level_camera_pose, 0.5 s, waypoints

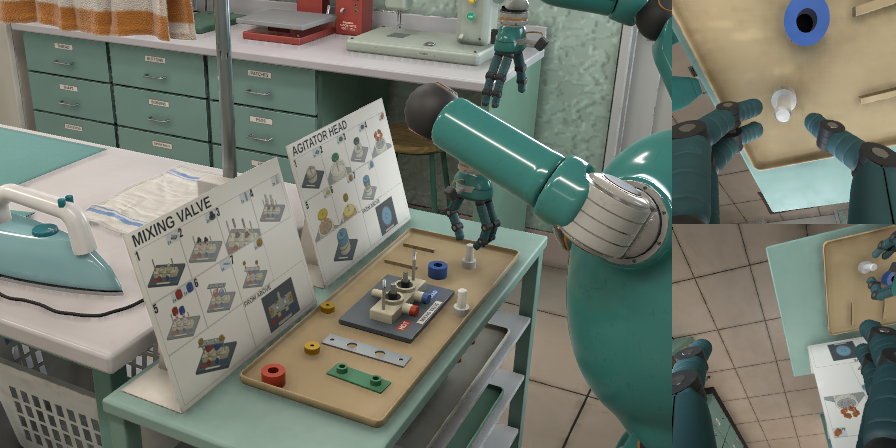R 371 475 1801, 0 100 0, -61 0 -80, 126, tips 0 -75 146, 12 74 147, -12 74 147. L 280 726 1599, 2 100 -2, -67 3 74, 37, tips 0 27 145, 12 -27 146, -12 -26 146. Base. Camera 798, 0 40 92, 100 0 0
R593619700500600500439500420126t500500500i500500500m500500500 L570682650502600498433503574037t500500500i500500500m500500500 B500500500

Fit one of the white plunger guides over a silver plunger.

L570693650502600498433503574037m500501500
